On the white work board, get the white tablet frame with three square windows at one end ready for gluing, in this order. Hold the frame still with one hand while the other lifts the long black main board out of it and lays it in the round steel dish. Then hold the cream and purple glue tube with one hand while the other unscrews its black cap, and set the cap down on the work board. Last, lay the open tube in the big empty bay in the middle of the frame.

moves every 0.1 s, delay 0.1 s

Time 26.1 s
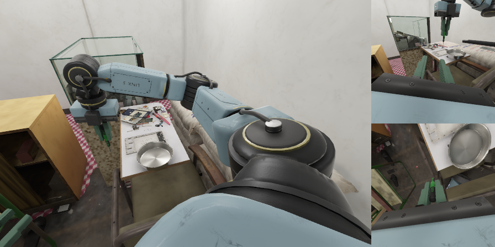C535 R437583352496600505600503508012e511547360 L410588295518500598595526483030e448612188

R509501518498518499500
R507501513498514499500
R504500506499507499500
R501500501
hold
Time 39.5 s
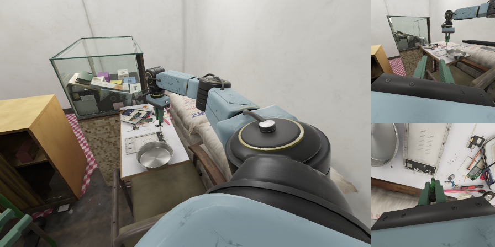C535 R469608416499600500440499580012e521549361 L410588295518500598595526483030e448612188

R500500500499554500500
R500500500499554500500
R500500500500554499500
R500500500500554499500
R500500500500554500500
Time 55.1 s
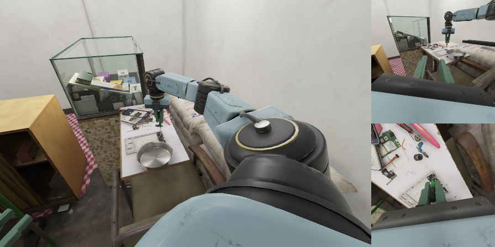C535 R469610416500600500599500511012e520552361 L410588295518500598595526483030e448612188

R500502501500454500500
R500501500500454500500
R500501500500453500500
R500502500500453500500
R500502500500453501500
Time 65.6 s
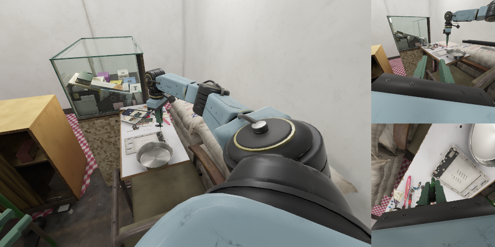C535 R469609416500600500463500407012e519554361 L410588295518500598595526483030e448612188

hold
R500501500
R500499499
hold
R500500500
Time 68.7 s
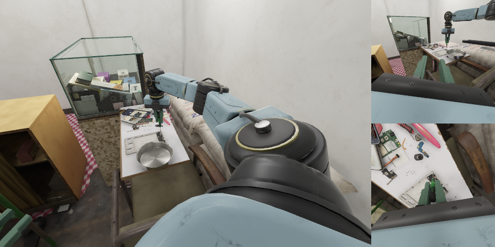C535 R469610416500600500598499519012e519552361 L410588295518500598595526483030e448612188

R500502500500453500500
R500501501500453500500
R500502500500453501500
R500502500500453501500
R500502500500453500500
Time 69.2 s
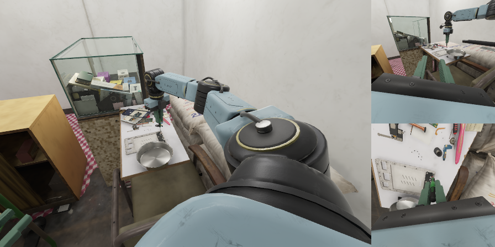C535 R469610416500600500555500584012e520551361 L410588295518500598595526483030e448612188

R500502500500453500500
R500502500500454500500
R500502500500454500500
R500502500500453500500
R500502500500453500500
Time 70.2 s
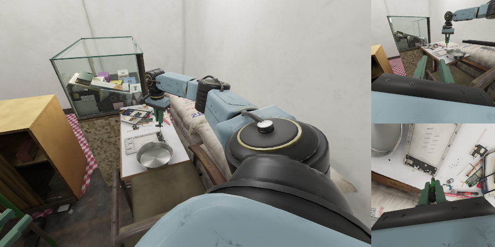C534 R469610416499600501404499529012e520550361 L410588295518500598595526483030e448612188

R500503499499453500500
R500503499500453500500
R500503499500454499500
R500503499500460499500
R500503499499478499500
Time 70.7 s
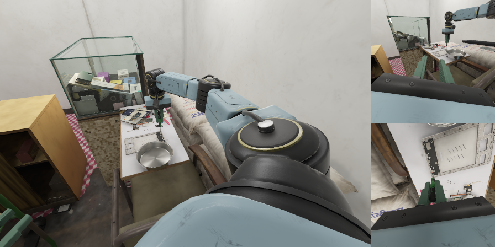C534 R469609416500600500412500453012e520550361 L410588295518500598595526483030e448612188

hold
hold
R500496500500500500500
R500493500
R500494500
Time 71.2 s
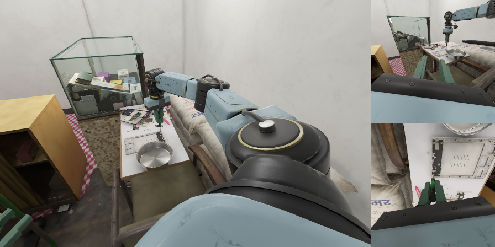C535 R469608416500600500419500442012e520549361 L410588295518500598595526483030e448612188

R500498499500505500500
R500500500499523500500
R500500500499543500500
R499499500500552500500
R500500500500553500500
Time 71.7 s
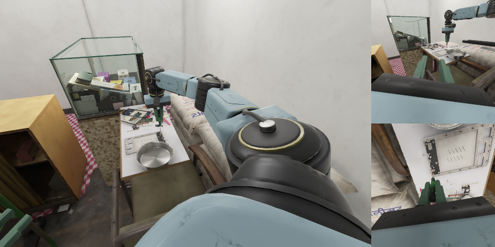C535 R469607415500600500401500483012e520549361 L410588295518500598595526483030e448612188

R500500500500553500500
R500500500500554500500
R500500500500554500500
R501500500499554500500
R500500500499554500500
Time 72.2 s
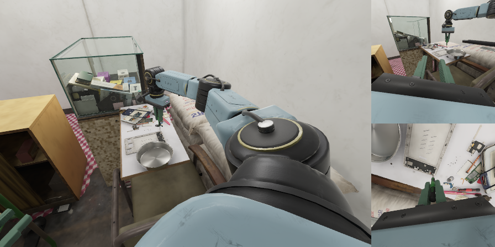C535 R469607416500600500433499574012e520550361 L410588295518500598595526483030e448612188

R500500500500554500500
R500500500500553500500
R500500500500554500500
R500500500499554500500
R500500500499554500500
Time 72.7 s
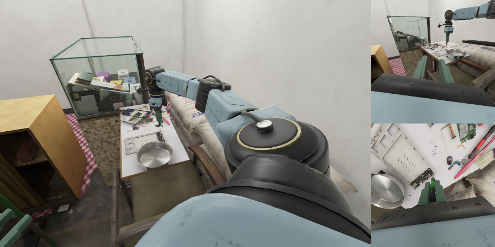C535 R469607416500600501528500596012e520551361 L410588295518500598595526483030e448612188

R500500500500554499500
R500500500500554499500
R500500500500554500500
R500500500500554500500
R500500500500554500500
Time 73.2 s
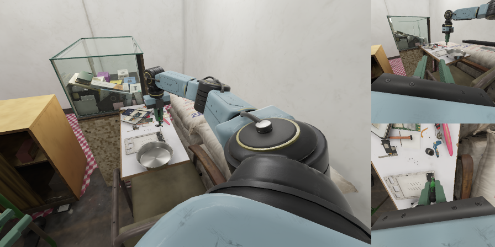C535 R469607416500600501599500516012e520551361 L410588295518500598595526483030e448612188

R500500500499554500500
R500500500499553500500
R500500500500554500500
R500500500500554499500
R501500500499554500500
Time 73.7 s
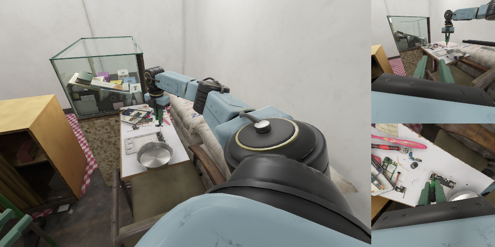C535 R469607416500600500573500431012e519552361 L410588295518500598595526483030e448612188

R500500499499554500500
R500500500500554500500
R499500500500553500500
R500500500500550500500
R500500500500531500500
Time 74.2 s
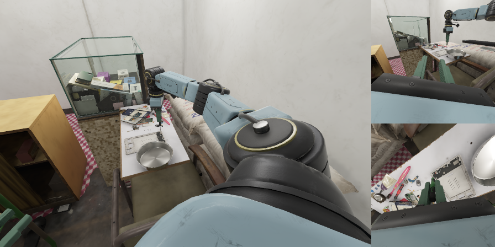C535 R469607416500600500481500402012e519553361 L410588295518500598595526483030e448612188

R500500500500511500500
hold
hold
hold
R500503500
R500506500
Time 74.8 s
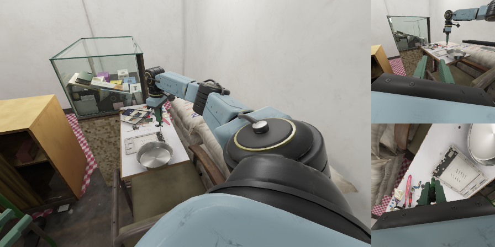C535 R469608416500600500463500407012e519553361 L410588295518500598595526483030e448612188

R499505500
R499502500
R500501500
R501501500
hold
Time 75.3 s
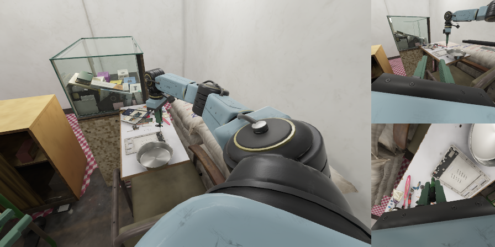C535 R469609416500600500463500407012e519554361 L410588295518500598595526483030e448612188

hold
R500501500
hold
hold
R500502500500497500500
R500502500500481500500
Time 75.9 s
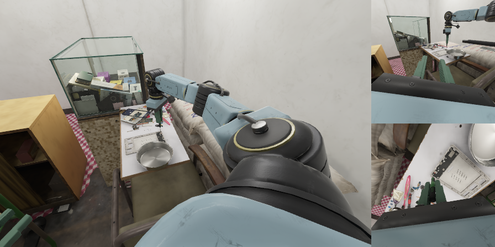C535 R469609416500600500464500407012e519554361 L410588295518500598595526483030e448612188

R500502500500463500500
R500502500500454500500
R500502500500453500500
R500502500500453500500
R500502500500452500500
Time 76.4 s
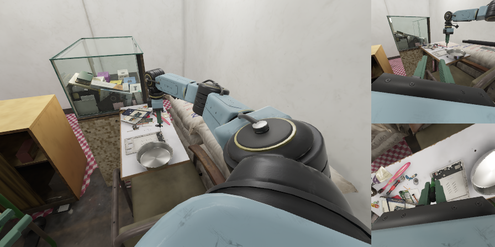C535 R469609416500600500534500406012e519553361 L410588295518500598595526483030e448612188

R500502500500453500500
R500502500501453500500
R500502500501452500500
R500501500500452500500
R500501501500453500500
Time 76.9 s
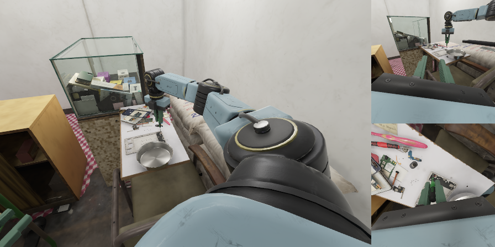C534 R469609415500600500594500467012e519552361 L410588295518500598595526483030e448612188

R500501501500453500500
R500501500501453500500
R500501500501453500500
R500501500500453501500
R500502501500453501500
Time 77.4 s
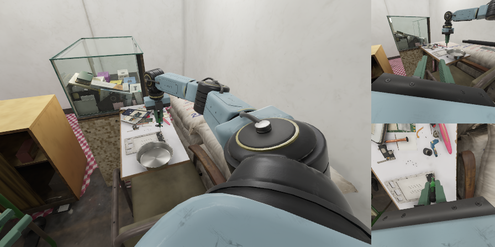C535 R469609415501600500585499553012e520552361 L410588295518500598595526483030e448612188

R500502501500454500500
R500502500500453500500
R500502500500453501500
R500502500500453501500
R499502500500454500500
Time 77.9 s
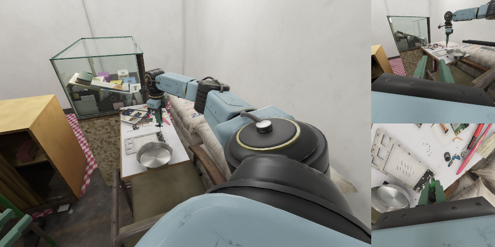C535 R469609416500600500513500599012e520551361 L410588295518500598595526483030e448612188

R499502500500454500500
R499502500500453501500
R500502500500453501500
R500502500500453500500
R499503500500453500500
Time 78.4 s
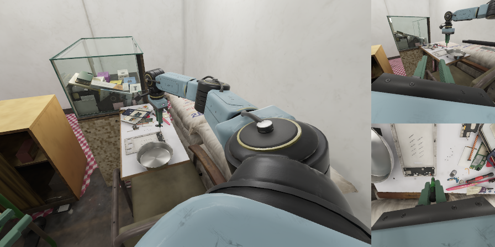C534 R469609416500600500432500573012e520551361 L410588295518500598595526483030e448612188

R499503500500453500500
R500503499500453500500
R500503499500453500500
R500503500500454500500
R500503500499453500500
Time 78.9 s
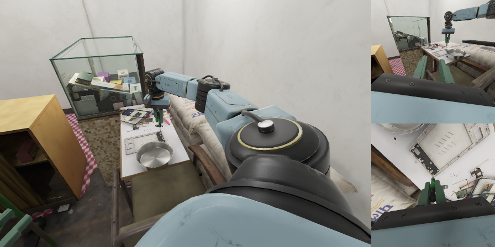C534 R469609416500600501400500493012e520550361 L410588295518500598595526483030e448612188

R500503500499454500500
R500503499500470500500
R500503499500488500500
hold
hold
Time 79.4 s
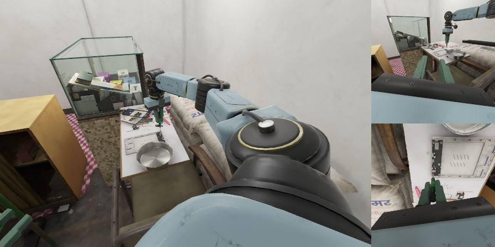C534 R469609416499600500418500442012e520550361 L410588295518500598595526483030e448612188

R500496500500500500500
R500493500
R500494500
R500497499500504500500
R500499500499523500500
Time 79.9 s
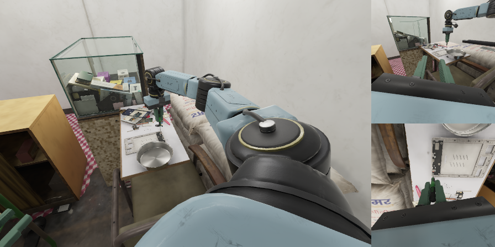C535 R469607415500600500418500443012e521549362 L410588295518500598595526483030e448612188

R500500500499543500500
R499500500500552499500
R500500500500554499500
R500500500500553500500
R500500500500554500500
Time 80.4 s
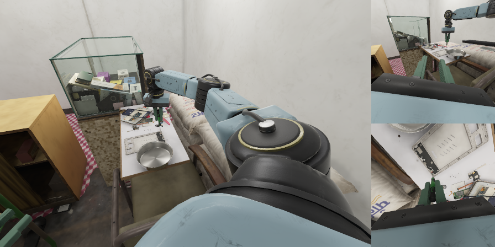C535 R469607415500600500403500523012e520550361 L410588295518500598595526483030e448612188

R500500500500554500500
R500500500500554500500
R500500500500554500500
R500500500500553500500
R500500500500554500500
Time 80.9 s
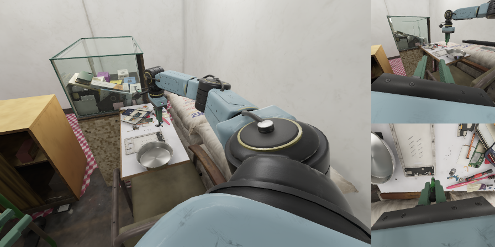C535 R469607415500600500468500595012e520550361 L410588295518500598595526483030e448612188

R500500500500554500500
R500500500499554500500
R500500500499554500500
R500500500500553500500
R500500500500554500500
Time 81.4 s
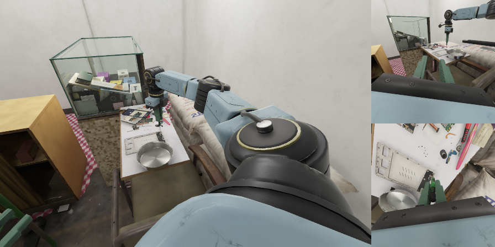C535 R469607415500600500571500570012e520551361 L410588295518500598595526483030e448612188

R500500500500554500500
R500500500500554499500
R500500500500554499500
R500500500500554500500
R500500500500554500500
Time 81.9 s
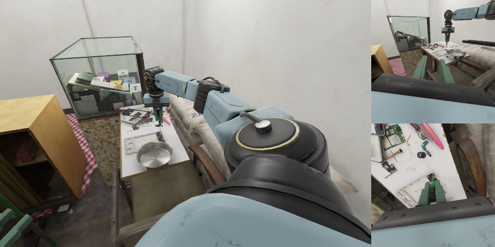C535 R469607415501600500599499486012e520552361 L410588295518500598595526483030e448612188

R500500500499553500500
R500500500499553500500
R500500500500554500500
R500500500500554500500
R500500500500554500500
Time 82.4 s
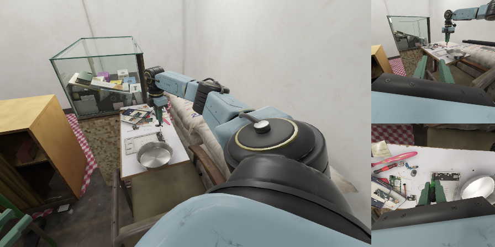C535 R469607415500600500540500408012e519553361 L410588295518500598595526483030e448612188

R500500500499554500500
R500500500499550500500
R500500500500531500500
R500500499500511500500
hold
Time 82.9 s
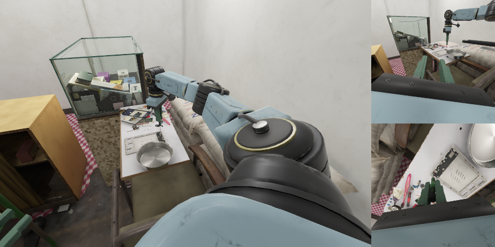C535 R469607415500600500463500407012e519553361 L410588295518500598595526483030e448612188

R500500500
hold
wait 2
R500503500
R500506500
R500506500
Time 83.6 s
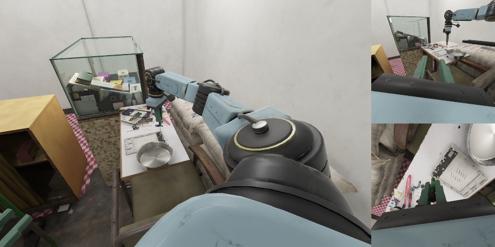C535 R469609415500600500463500407012e519554361 L410588295518500598595526483030e448612188

R500503501
R500502501
hold
R500502500
hold
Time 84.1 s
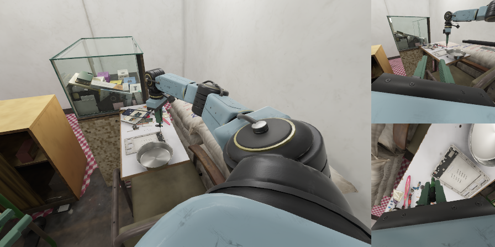C535 R469609416500600500463499407012e519554360 L410588295518500598595526483030e448612188

hold
R500500500
R500498500
R500499500
R500500500
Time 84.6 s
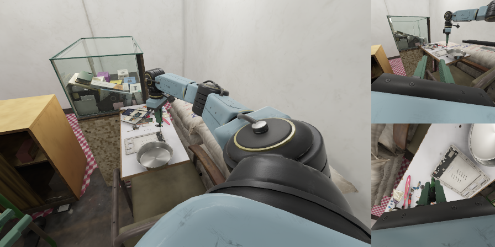C535 R469609416500600500463500407012e519554360 L410588295518500598595526483030e448612188

R500502500
R500502500
R500502500
hold
hold
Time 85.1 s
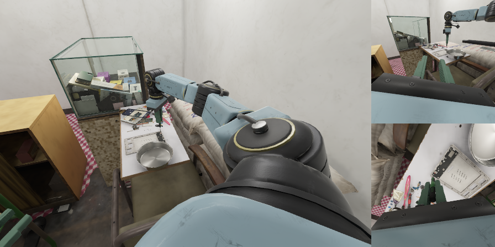C534 R469609416500600500463500407012e519554361 L410588295518500598595526483030e448612188

hold
R500502500500490500500
R500502500500471500500
R500502500500457500500
R500502500500453500500
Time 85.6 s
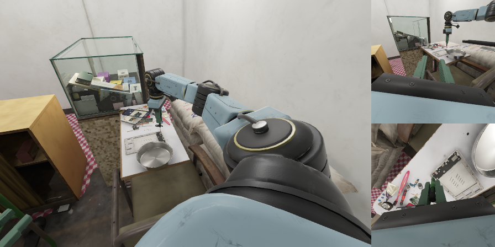C535 R469609416500600499508499400012e519554361 L410588295518500598595526483030e448612188

R500502500501453500500
R501502500501452500500
R501502500500453500500
R500502501500453500500
R500502500501453499500
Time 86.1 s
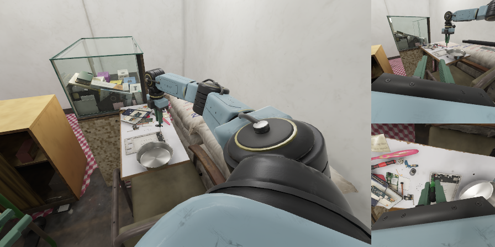C534 R469609416500600499582500443012e519553361 L410588295518500598595526483030e448612188

R500502500501453500500
R501502501501453500500
R500502501500453500500
R500501501500453500500
R500502500501453500500
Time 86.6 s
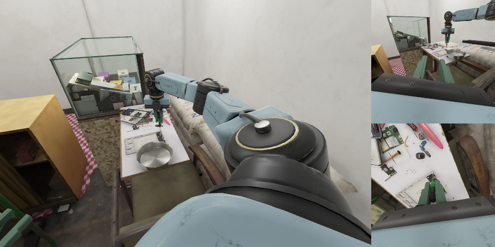C535 R469609416500600500596500528012e519552361 L410588295518500598595526483030e448612188

R500502500501453500500
R500501500501453500500
R500502500500453500500
R500502501500453500500
R500502500500453500500
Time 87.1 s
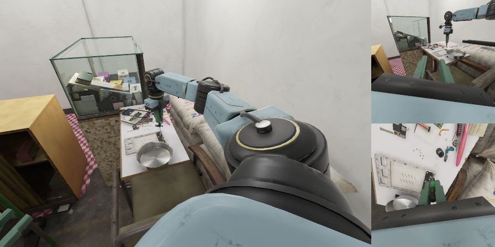C534 R469609416500600500548500588012e519551361 L410588295518500598595526483030e448612188

R500502500500453501500
R500502500500453501500
R499502500500452500500
R499502500500452500500
R499502500500453500500
